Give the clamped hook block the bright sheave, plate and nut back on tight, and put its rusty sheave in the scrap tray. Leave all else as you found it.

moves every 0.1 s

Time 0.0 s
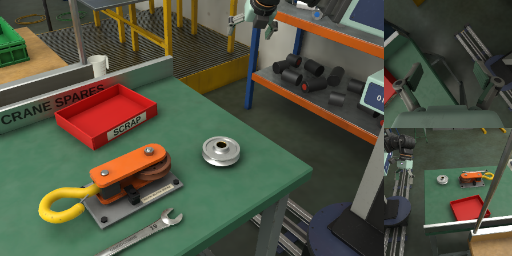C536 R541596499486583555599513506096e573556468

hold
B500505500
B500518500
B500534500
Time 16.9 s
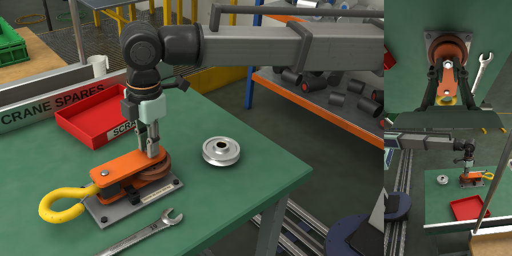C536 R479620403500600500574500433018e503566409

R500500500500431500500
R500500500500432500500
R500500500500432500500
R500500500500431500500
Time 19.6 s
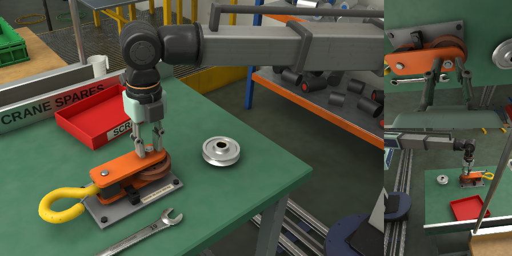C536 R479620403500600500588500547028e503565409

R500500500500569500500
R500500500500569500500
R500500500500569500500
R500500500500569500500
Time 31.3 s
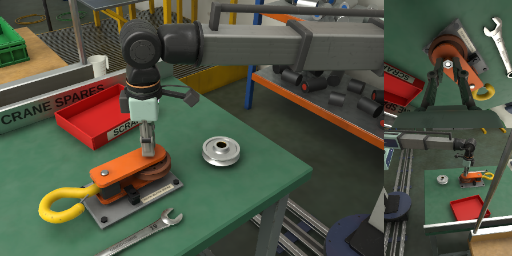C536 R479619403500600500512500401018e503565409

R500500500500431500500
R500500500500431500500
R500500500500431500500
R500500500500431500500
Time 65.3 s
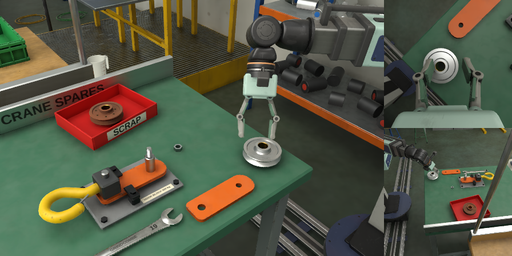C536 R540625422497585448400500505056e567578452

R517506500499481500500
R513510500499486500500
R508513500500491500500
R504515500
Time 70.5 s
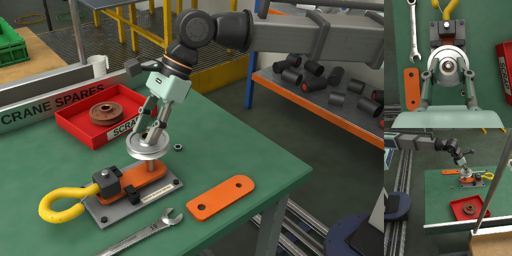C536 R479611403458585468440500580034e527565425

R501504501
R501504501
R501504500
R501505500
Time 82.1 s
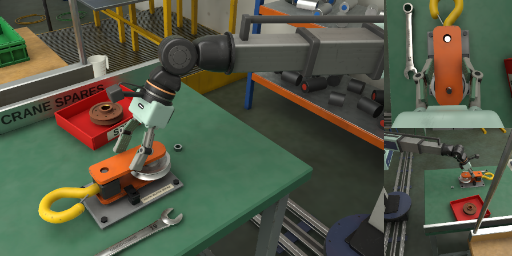C536 R469621396456583466439500579055e519574420

R500505501
R501504501
R501503500
hold
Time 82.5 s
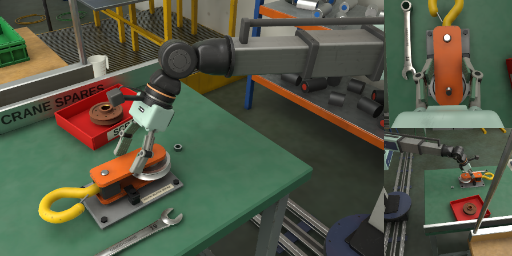C536 R469622396456583466439500579055e519576420

hold
R500501500500500500516
hold
hold
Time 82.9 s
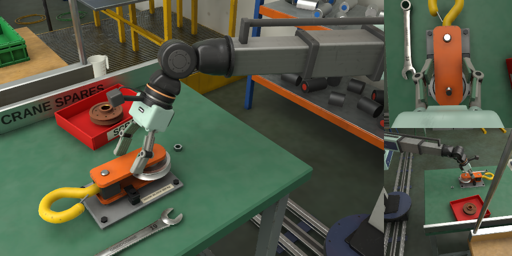C536 R469623396456583466439500579064e519576420

hold
hold
hold
R500498500
R500491500
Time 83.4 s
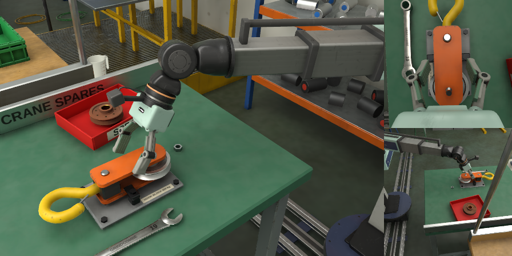C536 R469623396456583466439500579071e519576420

R500482500
R501474501501498500500
R502470502503496501468
R504472505507491502500
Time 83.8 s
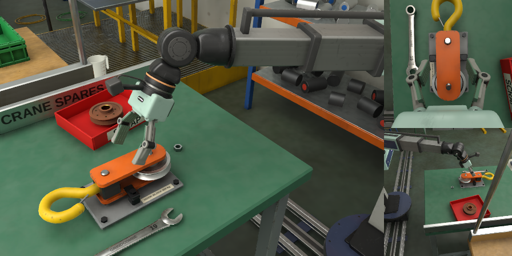C536 R470615396457584466437499578071e519570420

R506477508510485503500
R508484512514477503500
R511489516518470504500
R514494520523462505500
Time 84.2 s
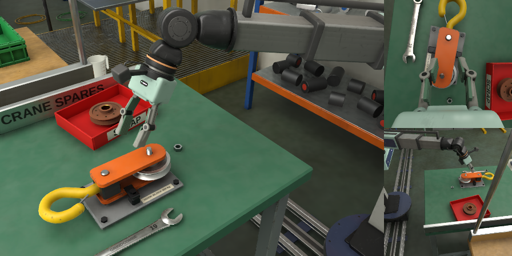C536 R472609400461587469421486560039e519562422

R517497523526455505500
R518499526527449504500
R519500527526446503500
R519501527524445502500
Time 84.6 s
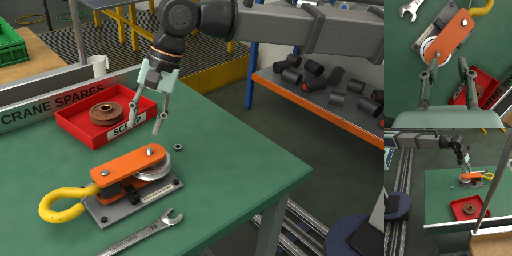C536 R478608408471593477404471502039e519559425

R519502526523444500500
R519503526521443499500
R519505526519442498500
R519509527517442497500
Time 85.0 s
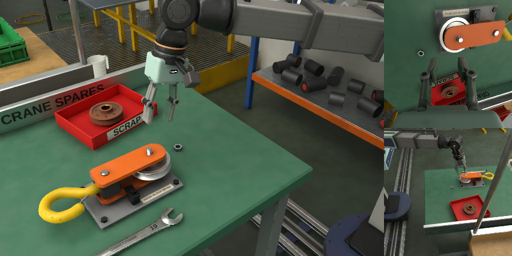C536 R484609417483598486426478437039e519557428

R518512526515444496500
R516516523513450495500
R514518519510457495500
R511520515507466495500
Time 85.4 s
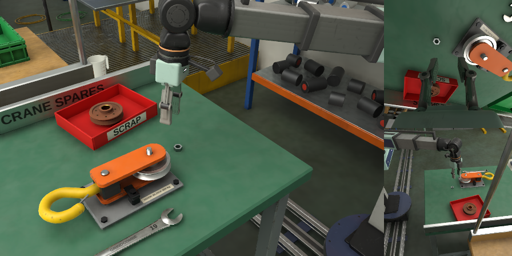C536 R490614425493600495475493403039e518560431

R509521512505472496500
R507526510504478496500
R506532508503482497500
R504532506502487498500
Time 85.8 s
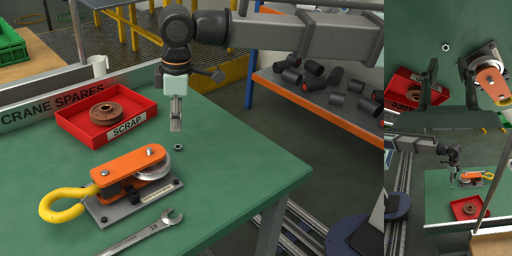C536 R493622429499600499504499400039e518568432

R502528504
R501518502501497499500
hold
R500503500
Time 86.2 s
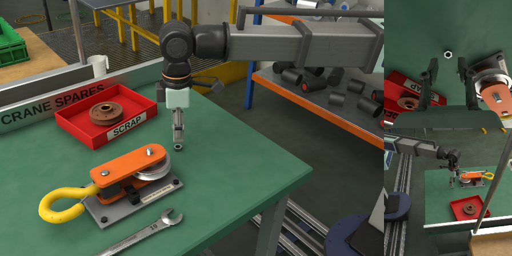C536 R493630430500600500510500401039e518574433

hold
hold
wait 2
R500507500500499500500
R500514500
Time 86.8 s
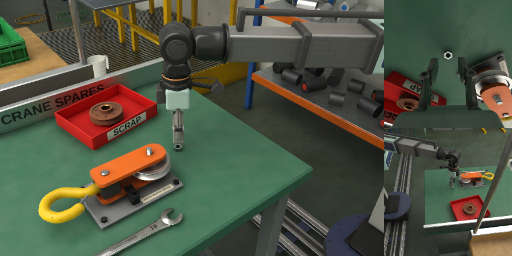C536 R493631430500600500511500401039e518574433

R500520500
R499521500500499500500
R499520500
R500517500
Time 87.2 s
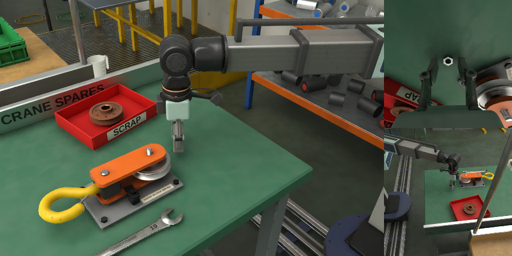C536 R493638430500600500512500401039e518580433

R500511500
hold
hold
R500500500500500500460
hold
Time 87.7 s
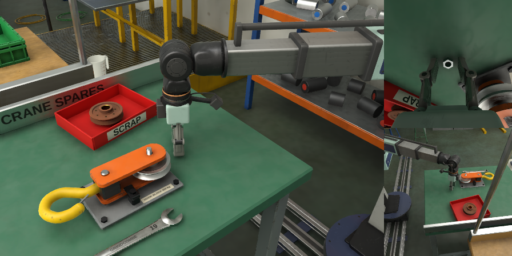C536 R493640430500600500512500401039e518583433

hold
hold
hold
hold
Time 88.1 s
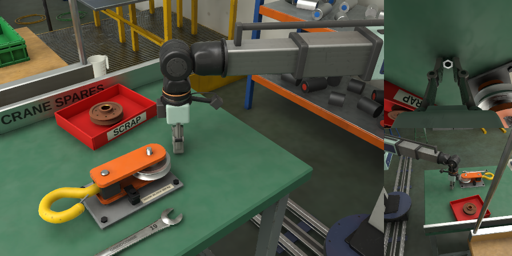C536 R493640430500600500512500401018e518583433

hold
hold
R500492500
R500483500
R499470499500497500500
